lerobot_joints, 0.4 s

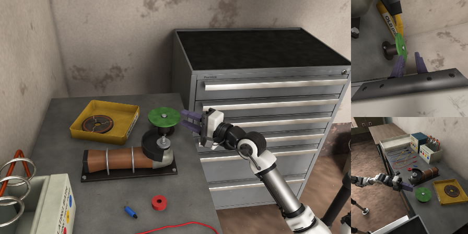R joints -58 28 88 131 158 40 -101, 720 -264 89, 71 -70 -6, 4 -4 100, 28. Torso joints 507. Base. Camera 862 466 625, -12 -80 -58, -99 12 4
{"j1.pos": -57.8, "j2.pos": 28.4, "j3.pos": 88.4, "j4.pos": 131.0, "j5.pos": 157.8, "j6.pos": 40.1, "j7.pos": -101.3, "grip.pos": 26, "t1.pos": 506.6, "forward.pos": 0.0, "left.pos": 0.0, "turn_left.pos": 0.0}

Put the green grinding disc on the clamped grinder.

{"j1.pos": -57.1, "j2.pos": 23.0, "j3.pos": 86.9, "j4.pos": 126.7, "j5.pos": 154.1, "j6.pos": 37.8, "j7.pos": -92.1, "grip.pos": 26, "t1.pos": 506.3, "forward.pos": 0.1, "left.pos": 0.0, "turn_left.pos": 0.0}
